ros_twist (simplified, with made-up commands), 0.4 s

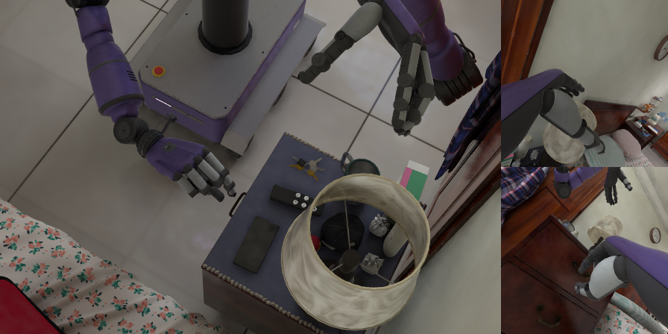R 671 378 69, 17 84 -51, 0 52 86, 14, tips 26 53 217, 37 110 219, 2 76 130, -19 70 116, -38 68 104. L 661 645 835, 93 -4 -35, -12 -97 -19, 168, tips 26 19 216, 37 -182 218, 7 -183 219, -22 -184 213, -49 -181 180. Camera 1350 753 1901, -39 -17 -90, -49 87 5

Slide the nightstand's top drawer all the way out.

right_twist: {linear: {x: 0.017, y: 0.012, z: 0.011}, angular: {x: 0.00, y: 0.00, z: 0.00}}
right_gripper: {position: 0.014}
right_thumb: {thumb_x: 0.000, thumb_y: 0.000, thumb_z: 0.000}
right_index: {index_x: 0.000, index_y: 0.000, index_z: 0.000}
right_middle: {middle_x: 0.000, middle_y: 0.000, middle_z: 0.000}
right_ring: {ring_x: 0.000, ring_y: 0.000, ring_z: 0.000}
right_little: {little_x: 0.000, little_y: 0.000, little_z: 0.000}
left_twist: {linear: {x: 0.000, y: 0.000, z: 0.000}, angular: {x: 0.00, y: 0.00, z: 0.00}}
left_gripper: {position: 0.168}
left_thumb: {thumb_x: 0.000, thumb_y: 0.000, thumb_z: 0.000}
left_index: {index_x: 0.000, index_y: 0.000, index_z: 0.000}
left_middle: {middle_x: 0.000, middle_y: 0.000, middle_z: 0.000}
left_ring: {ring_x: 0.000, ring_y: 0.000, ring_z: 0.000}
left_little: {little_x: 0.000, little_y: 0.000, little_z: 0.000}
